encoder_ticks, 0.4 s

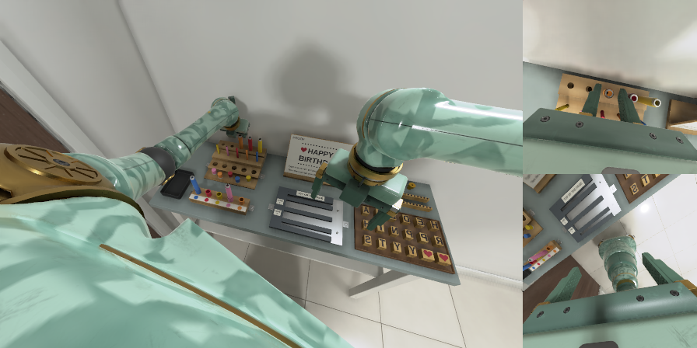R joints 100 9 -97 106 126 -99 126, 348 25 1130, 0 0 -100, 0 -100 0, 110. L joints 33 37 -16 63 51 -71 -142, 570 505 927, 47 18 -87, 36 -93 0, 31. Torso joints 457. Base. Camera 93 44 1488, 50 36 -79, 59 -81 0
3186,2150,941,3250,3478,925,3482,110,2420,2473,1870,2763,2624,1235,434,31,457,0,0,2048

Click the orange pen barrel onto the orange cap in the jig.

3186,2150,941,3250,3478,925,3482,110,2424,2459,1857,2715,2605,1288,407,31,457,0,0,2048
